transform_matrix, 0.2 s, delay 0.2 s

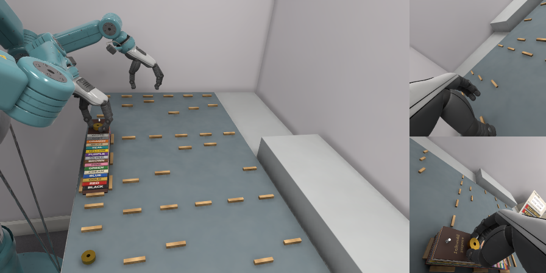R 332 118 85, 1 -1 -100, 89 -46 1, 18, tips 15 30 124, 24 64 125, 7 62 125. L 483 358 103, 0 0 -100, -100 0 0, 66, tips 15 -7 124, 21 -87 126, 4 -87 125. Base. Camera 413 -629 512, 26 81 -52, 97 -24 10
right matrix: 0.461 0.887 0.012 0.332 0.887 -0.461 -0.008 0.118 -0.001 0.014 -1.000 0.085; gripper: 0.018; thumb: 0.015 0.030 0.124; index: 0.024 0.064 0.125; middle: 0.007 0.062 0.125
left matrix: 0.002 -1.000 0.001 0.483 -1.000 -0.002 -0.005 0.358 0.005 -0.001 -1.000 0.103; gripper: 0.066; thumb: 0.015 -0.007 0.124; index: 0.021 -0.087 0.126; middle: 0.004 -0.087 0.125
base: 0.000 0.000 0.000

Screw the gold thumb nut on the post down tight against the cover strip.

right matrix: -0.218 0.976 0.007 0.333 0.976 0.218 -0.005 0.120 -0.006 0.006 -1.000 0.085; gripper: 0.025; thumb: 0.015 0.027 0.124; index: 0.024 0.067 0.125; middle: 0.006 0.065 0.125
left matrix: 0.002 -1.000 0.001 0.483 -1.000 -0.002 -0.006 0.359 0.006 -0.001 -1.000 0.103; gripper: 0.065
